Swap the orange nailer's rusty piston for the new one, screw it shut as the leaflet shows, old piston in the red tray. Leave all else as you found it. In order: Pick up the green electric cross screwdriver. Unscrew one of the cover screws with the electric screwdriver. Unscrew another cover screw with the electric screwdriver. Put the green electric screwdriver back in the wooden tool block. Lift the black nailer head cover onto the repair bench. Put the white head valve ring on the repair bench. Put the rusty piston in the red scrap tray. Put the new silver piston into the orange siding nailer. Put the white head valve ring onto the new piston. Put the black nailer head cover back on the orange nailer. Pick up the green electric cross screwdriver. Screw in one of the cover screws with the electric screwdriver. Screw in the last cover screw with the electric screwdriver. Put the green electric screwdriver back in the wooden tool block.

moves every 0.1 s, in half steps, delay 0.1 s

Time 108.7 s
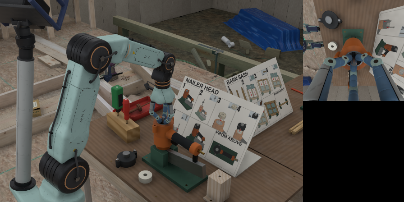C529 R514690560502600502598498522012t500488647i512507647m487507647e458597499

Ri502501500m499500500
hold
R500496500t500485501i513507500m490506501
R500488500t500469501i527515499m480512501
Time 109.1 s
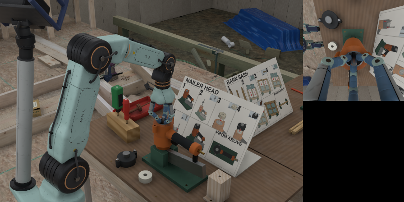C529 R514690560502600502598498522016t500485645i514508646m485508646e458597499

R500472500t500465500i530517498m479513501
R500458500t500475499i521512498m484510500
R495448493498496499500t500497500i504503500m493504499
R487446482498490499500t500506501i496498501m498501499
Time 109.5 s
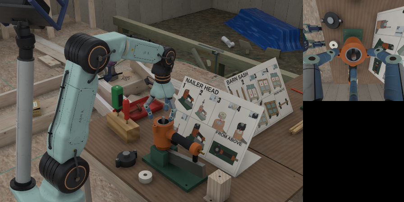C529 R514683560502600502597498522076t500451645i542524645m465521647e457596498

R477460466499480502500t500508501i494497502
R466482447499472502500
R460496438497466501500
R456500436497464501500i499499500
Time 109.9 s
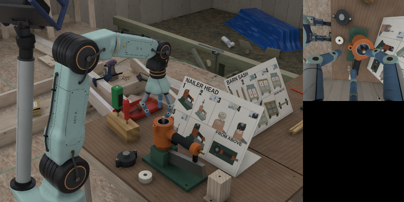C529 R509676553502600502593498535068t500458646i537521647m464521646e450593490

R459504439497464501500
R461512443497464501500
R467532450496470503500
R476560463499480502500
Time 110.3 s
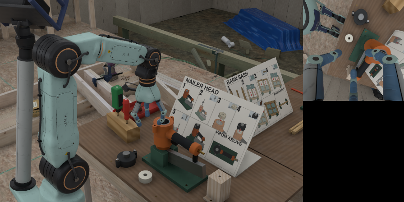C529 R499678538501600501578499562066t500459646i536521647m464521646e440591480

R485582477499490502500
R494594490
R499602497
R500606500
